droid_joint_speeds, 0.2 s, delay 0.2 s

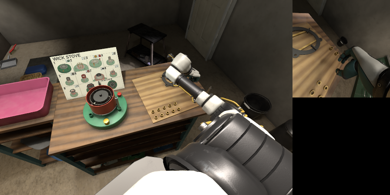R joints 3 48 89 10 -98 91, 345 -609 185, -6 0 -100, -11 -99 1, 26, tips 15 26 124, 24 67 125, 6 67 125, -10 40 66, -21 39 60. Torso joints 459. Base. Head -39 52. Camera 50 -53 775, 48 -38 -79, -62 -78 0

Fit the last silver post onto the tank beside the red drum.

[-0.01, 0.32, -0.64, 0.47, 0.08, 0.62, 0.72, 0.000, 0.000, 0.000, 0.000, 0.000, 0.000, 0.000, 0.000, 0.000, 0.000, 0.000, 0.000, 0.000, 0.000, 0.000, 0.000, 0.000, 0.000, 0.00, 0.00, 0.00]
